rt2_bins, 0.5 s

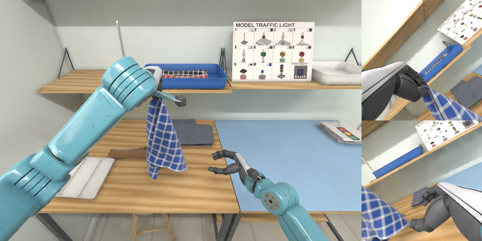R 529 -121 1021, 36 86 -36, 92 -38 -1, 49, tips 15 15 124, 21 79 125, 4 79 125. L 577 71 1263, 52 1 -85, -85 -1 -52, 0, tips 15 -43 123, 21 -54 125, 4 -54 124. Base. Head 0 34. Camera 127 0 1479, 83 0 -56, 0 -100 0

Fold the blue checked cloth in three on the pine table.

0 128 128 128 128 128 128 125 128 128 128 128 128 128 128 128 128 128 128 128 128 128 128 255 128 128 128 128 128 128 128 128 128 128 128 128 128 128
